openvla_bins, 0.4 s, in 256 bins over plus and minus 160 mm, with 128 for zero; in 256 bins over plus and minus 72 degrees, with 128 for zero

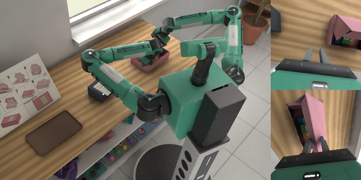R 137 -309 1834, -31 41 86, -64 -76 13, 31. L 53 -151 1711, -29 44 85, 70 -51 50, 26. Base. Camera 1293, 5 -67 -74

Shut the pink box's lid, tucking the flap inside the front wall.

138 148 140 140 120 136 69 128 128 128 128 128 128 60 128 128 128
